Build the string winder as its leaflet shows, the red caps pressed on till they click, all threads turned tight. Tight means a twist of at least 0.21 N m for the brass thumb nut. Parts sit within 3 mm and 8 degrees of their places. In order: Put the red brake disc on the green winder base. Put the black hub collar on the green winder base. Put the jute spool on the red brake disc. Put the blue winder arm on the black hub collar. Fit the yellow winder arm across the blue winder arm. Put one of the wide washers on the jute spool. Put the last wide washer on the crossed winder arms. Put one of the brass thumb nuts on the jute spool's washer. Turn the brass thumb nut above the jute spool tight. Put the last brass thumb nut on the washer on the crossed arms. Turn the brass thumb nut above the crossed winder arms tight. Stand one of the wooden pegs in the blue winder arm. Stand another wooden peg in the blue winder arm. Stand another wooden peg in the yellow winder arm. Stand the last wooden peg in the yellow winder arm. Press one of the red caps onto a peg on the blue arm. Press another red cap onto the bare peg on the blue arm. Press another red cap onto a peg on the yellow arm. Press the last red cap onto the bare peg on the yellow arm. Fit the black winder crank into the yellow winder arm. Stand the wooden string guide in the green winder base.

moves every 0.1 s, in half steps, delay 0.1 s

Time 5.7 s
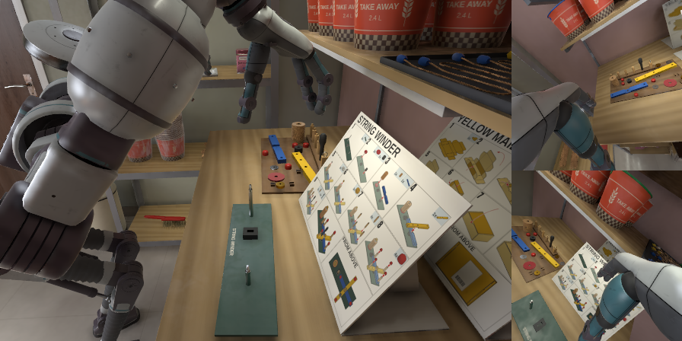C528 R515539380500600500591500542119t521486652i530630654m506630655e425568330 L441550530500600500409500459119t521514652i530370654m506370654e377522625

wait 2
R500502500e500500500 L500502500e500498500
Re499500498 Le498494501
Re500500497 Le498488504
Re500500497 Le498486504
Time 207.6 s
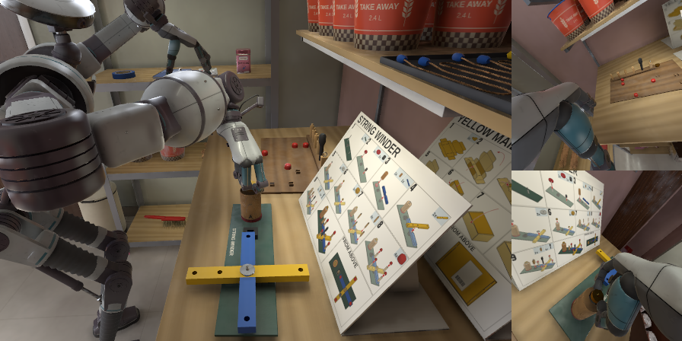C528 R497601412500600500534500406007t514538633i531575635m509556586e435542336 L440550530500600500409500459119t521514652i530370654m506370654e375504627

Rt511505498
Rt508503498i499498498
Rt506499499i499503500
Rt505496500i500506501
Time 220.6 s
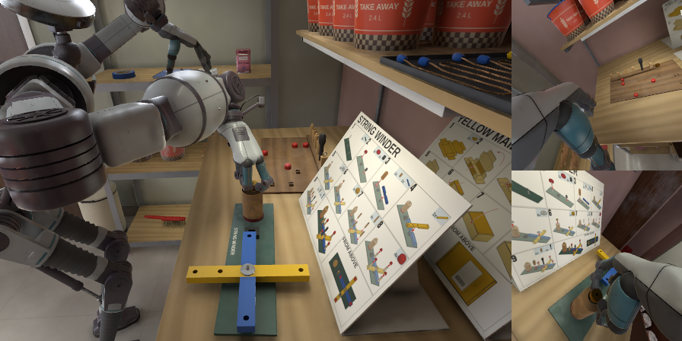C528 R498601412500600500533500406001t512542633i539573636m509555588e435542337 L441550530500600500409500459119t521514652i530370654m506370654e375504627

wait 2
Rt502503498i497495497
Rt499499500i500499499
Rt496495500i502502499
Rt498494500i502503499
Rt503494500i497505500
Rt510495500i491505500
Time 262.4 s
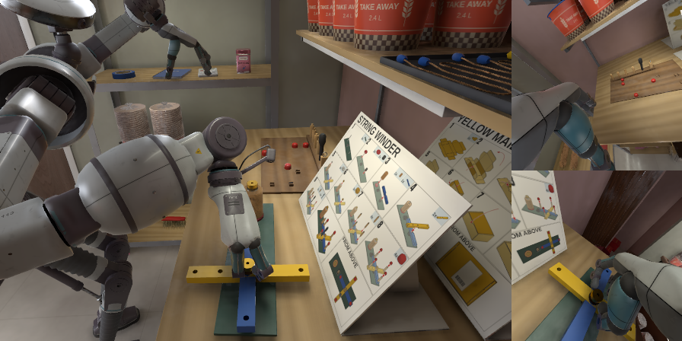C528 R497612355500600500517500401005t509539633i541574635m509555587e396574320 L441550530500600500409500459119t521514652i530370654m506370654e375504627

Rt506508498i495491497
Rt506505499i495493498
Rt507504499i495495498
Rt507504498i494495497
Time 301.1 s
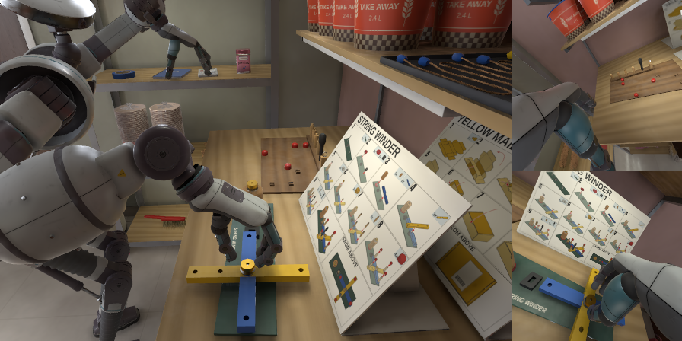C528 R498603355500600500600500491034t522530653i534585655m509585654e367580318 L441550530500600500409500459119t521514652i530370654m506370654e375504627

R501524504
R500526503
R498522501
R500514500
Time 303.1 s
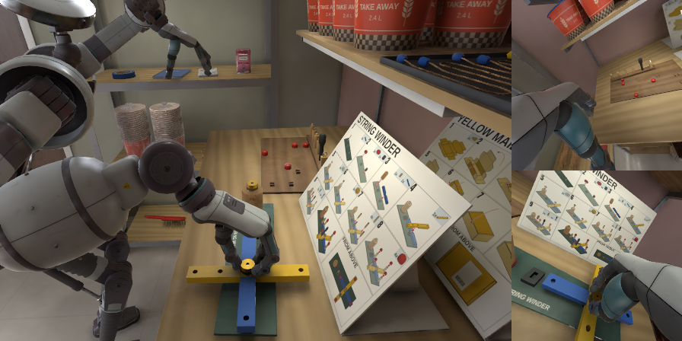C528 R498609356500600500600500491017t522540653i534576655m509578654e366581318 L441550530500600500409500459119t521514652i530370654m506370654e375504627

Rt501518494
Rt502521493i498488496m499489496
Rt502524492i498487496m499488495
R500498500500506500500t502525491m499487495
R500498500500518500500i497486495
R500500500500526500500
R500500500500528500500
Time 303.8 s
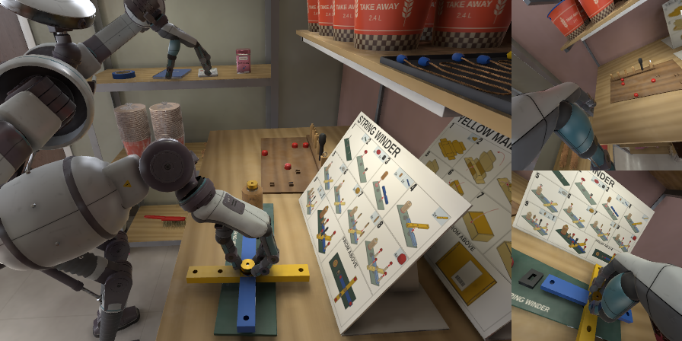C528 R498609356500600500598500482016t521540653i534575655m509578654e367581318 L441550530500600500409500459119t521514652i530370654m506370654e375504627

R499498498501528502500
R499498498500528500500
R500498500500528500500
R502498499498528501500
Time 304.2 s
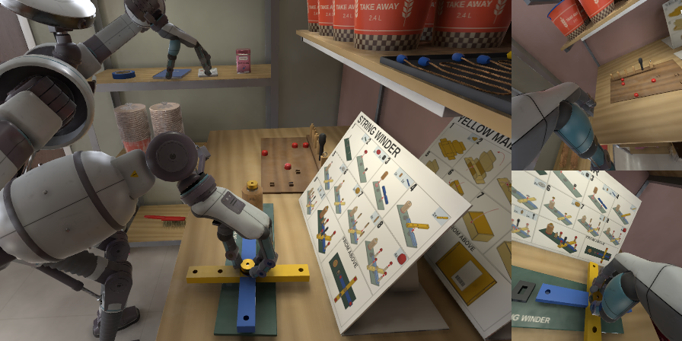C528 R498609356501600501593500463015t518541652i534574654m509578655e370581318 L441550530500600500409500459119t521514652i530370654m506370654e375504627

R500498497498530501500t508524491i498488496m500486494
R500498497500530500500
R500498500500530500500t510524491m499486494
R500498500500528500500
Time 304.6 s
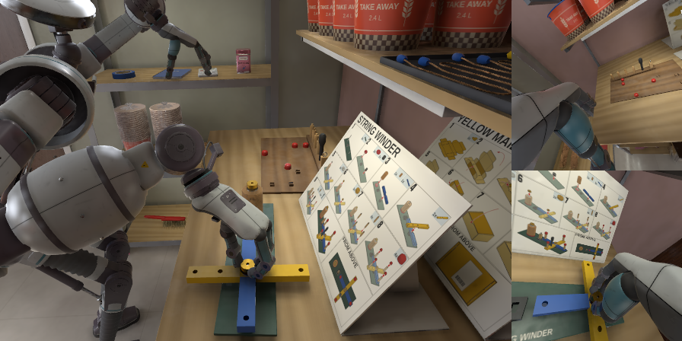C528 R498609357501600501583500444014t516541652i535573654m510578654e375579318 L441550530500600500409500459119t521514652i530370654m506370654e375504627

R500498500500524500500t511525492i497490496
R499498498500518500500
R499498498498514501500t512524492
R499498498500512503500
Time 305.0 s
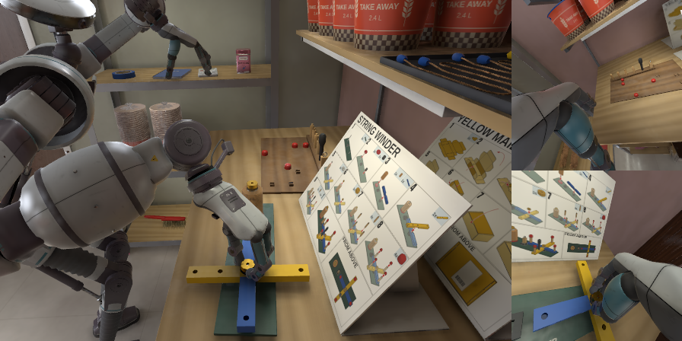C528 R498609357501600501574500433014t517541652i535573654m508578654e378578318 L441550530500600500409500459119t521514652i530370654m506370654e375504627

R500498500501510502500
R500498500500510500500t513525492i497489496
R499498498500512500500
R499498498500512500500
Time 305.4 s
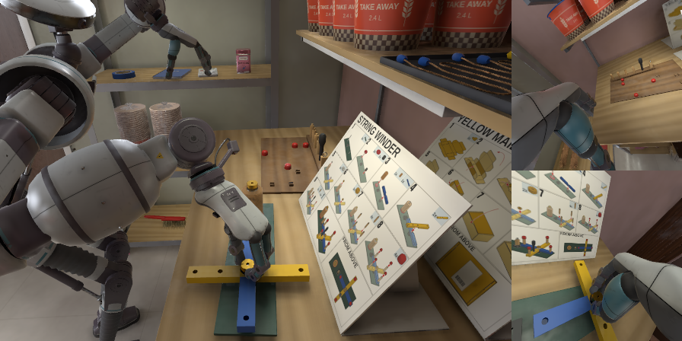C528 R498609357501600501569500428014t518541652i535573654m508579655e380577318 L441550530500600500409500459119t521514652i530370654m506370654e375504627

R500498500500512500500
R500498500500510500500
R500498500500510500500t513525491
R500498500500512500500
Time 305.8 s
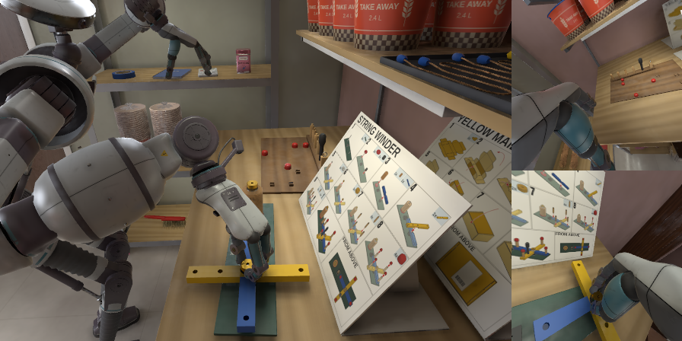C528 R498609357501600501564500423014t518541652i535573654m508579655e382577318 L441550530500600500409500459119t521514652i530370654m506370654e375504627

R500498500500512500500
R500498500498512501500
R500498500500512500500
R499498498500512500500
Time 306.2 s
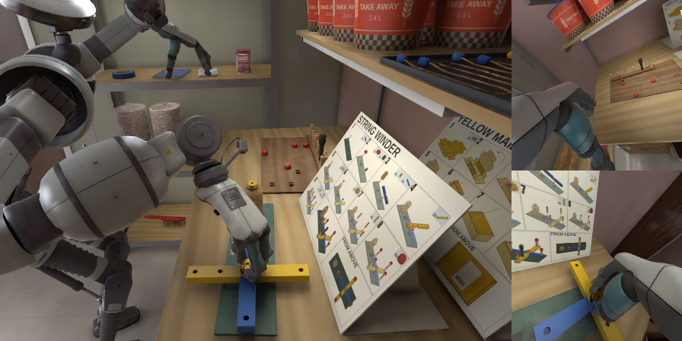C528 R498609357501600500558500419014t519541652i534573654m508579655e385576318 L441550530500600500409500459119t521514652i530370654m506370654e375504627

R499498498500512500500
R500498500500512500500t514525491m500485493
R500498500500512500500
R499498498500512500500
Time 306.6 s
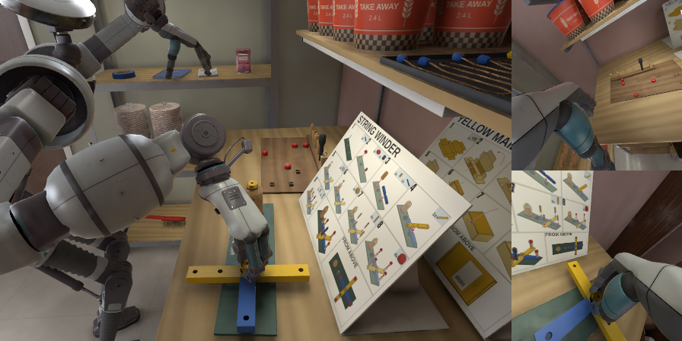C528 R498609357501600500553500415015t519541652i535573654m509579655e387575319 L441550530500600500409500459119t521514652i530370654m506370654e375504627

R500500500500498500500
Rt515525491
hold
hold
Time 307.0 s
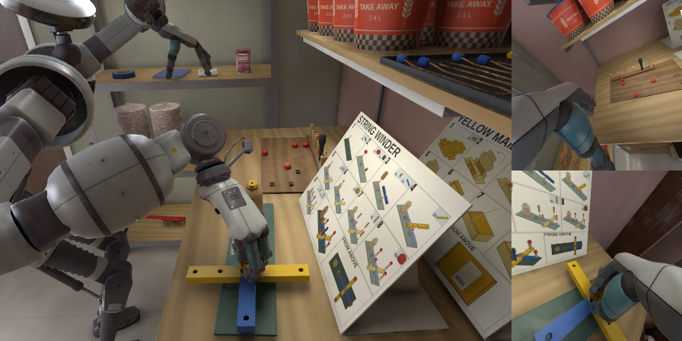C528 R498609357501600500553500416015t520541653i535573654m509579654e386576319 L441550530500600500409500459119t521514652i530370654m506370654e375504627

hold
Rt503516494i497492497m499489495
R496498501500500500500t492500500i500499500m500497499
R496498501500498500500t490494501i501502500m500501500
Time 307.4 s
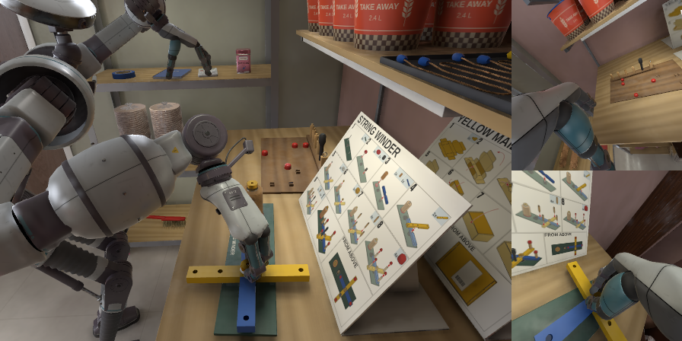C528 R499609357501600500553500415009t532545652i534571654m509579654e386576319 L441550530500600500409500459119t521514652i530370654m506370654e375504627

R496498501500498500500t490495501i501502500
R497500500500498500500t492496500i500502500m501501500
R499500498500494500500t496498500i500502500m501501500
R499500498500482500500t498496500i500504500m500503500
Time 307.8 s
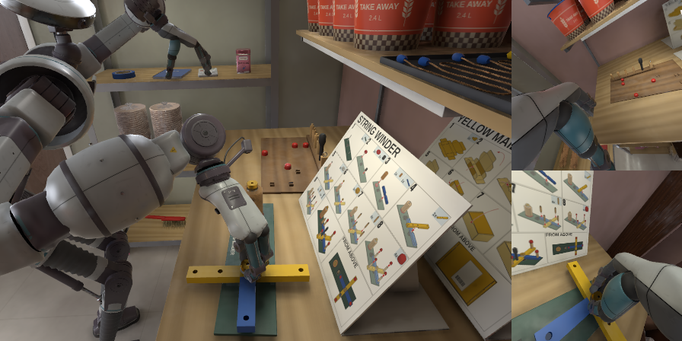C528 R498609357501600500555499416019t523539653i535575654m509581655e385576319 L441550530500600500409500459119t521514652i530370654m506370654e375504627

R499500498500468500500t498492500i500510500m500507500
R497500500500456500500t499488500i499513500m500510499
R497500500500448500500t500493501i499509501m500506500e449518499
R499500498502446499500m500501500
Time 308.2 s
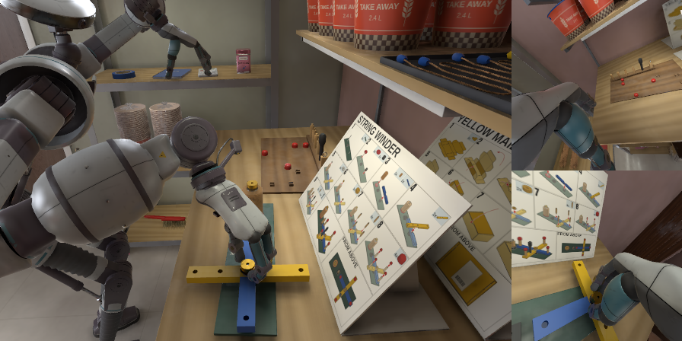C528 R498609357500600500574500433038t521529653i534586654m509589654e377580318 L441550530500600500409500459119t521514652i530370654m506370654e375504627

R499500498502444499500m500497500
R502498499502444499500t500501500m500497500
R502500499502446499500
R500500497502454499500e473504501
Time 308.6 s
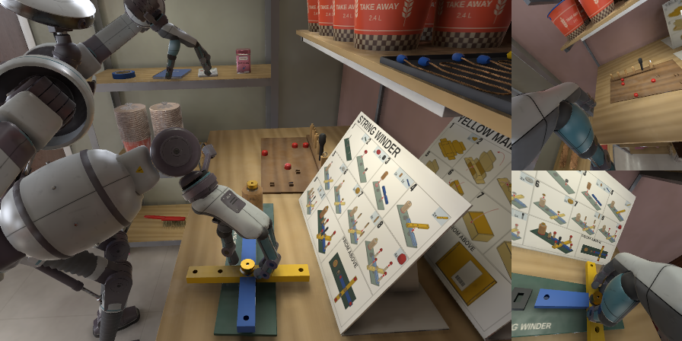C528 R498609357500600500595500468039t521528654i534588655m509588654e369583319 L441550530500600500409500459119t521514652i530370654m506370654e375504628

R500500500502464499500
R500500500502480499500
hold
hold
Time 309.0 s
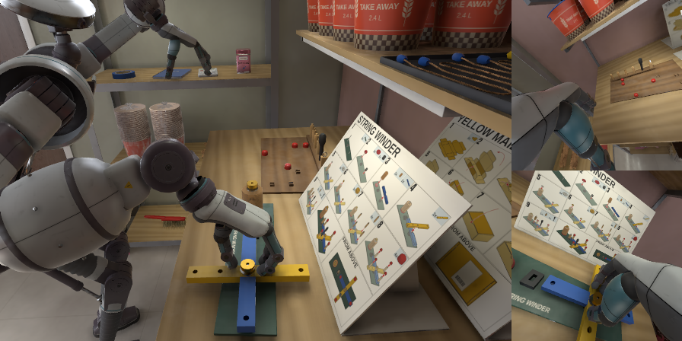C528 R498609357500600501599500489038t521529654i534588655m509587654e367583319 L441550530500600500409500459119t521514652i530370654m506370654e375504627

R500500500500500500500
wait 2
R498500497498500501500t500501500i500498500
R496500495t501506499i499496499m500498500
R498500497498500501500t500502500i500498500m500499500
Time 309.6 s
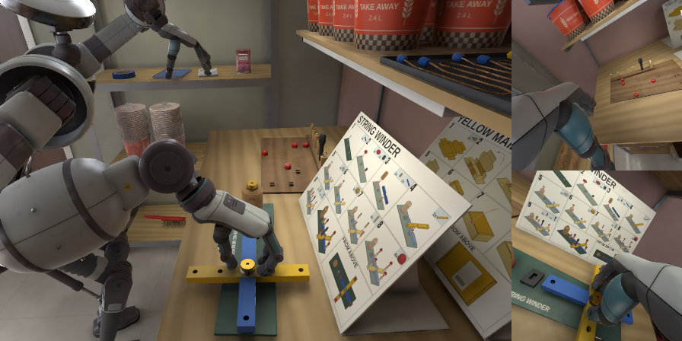C528 R498609356500600500599500490036t521530653i534586655m509587654e367583319 L441550530500600500409500459119t521514652i530370654m506370654e375504627

Rt500503500i500498500m500499500
Rt500499500i500501500m500499500
Rt500499500
Rt500501500i500498500
Rt500505500i500495500m500496500
Rt500505500m500495500
Rt500505500i500495500
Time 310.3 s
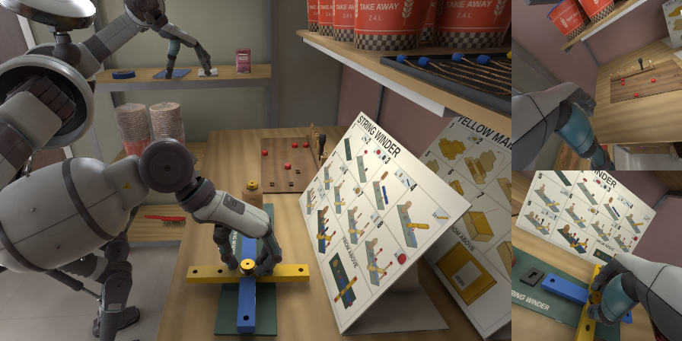C528 R498609356500600500599500490028t522534653i534582655m509584654e367583319 L441550530500600500409500459119t521514652i530370654m506370654e375504627

Rt500504500i500495500m500495500
Rt500504500i500499500m500495500
Rt500504500m500495500
Rt500504499i499496499m500499499
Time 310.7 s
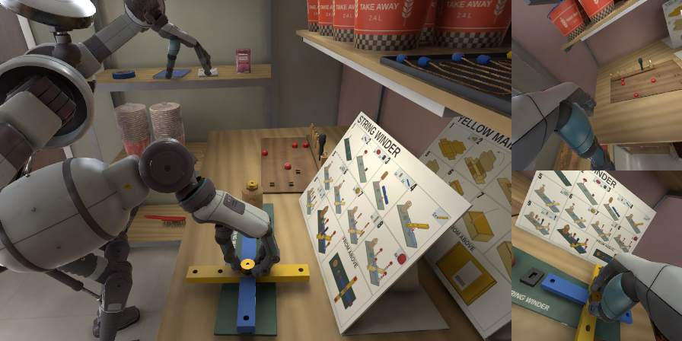C528 R498609356500600500599500490020t522538654i534580655m509578655e367583319 L441550530500600500409500459119t521514652i530370654m506370654e375504627

Rt501514496i499490498m499495498
Rt502519494i498488497m499492496
hold
Rt502519494i498489496m500491496
Rt502521493i498487496m500489496
Rt503524492i498486496m499488496
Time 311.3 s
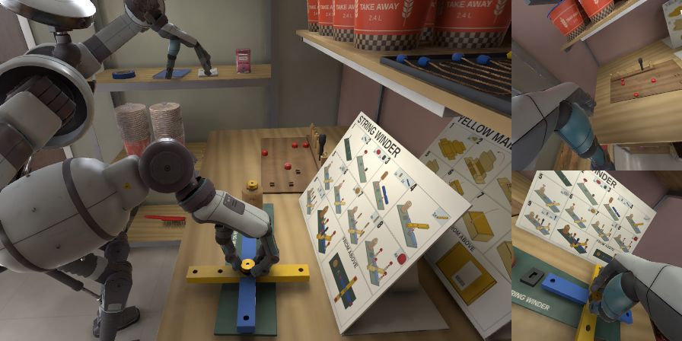C528 R498609356500600500599500490016t521540653i534577655m509577654e367583319 L441550530500600500409500459119t521514652i530370654m506370654e375504627

Rt503527490i498485495m499487494
R500500500500502500500
R500500500500512500500
R500500500500522500500
R502500499500528500500
R500500497500530500500
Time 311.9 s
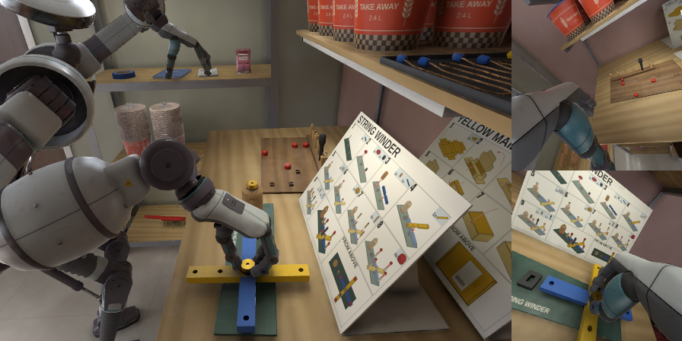C528 R498609356500600500598500480016t519540653i534576654m509578654e368583319 L441550530500600500409500459119t521514652i530370654m506370654e375504627

R500498497500530500500t507527490i497488496m499486494
R500498497500530503500
R502500499500530503500t510527491
R502500499500528500500
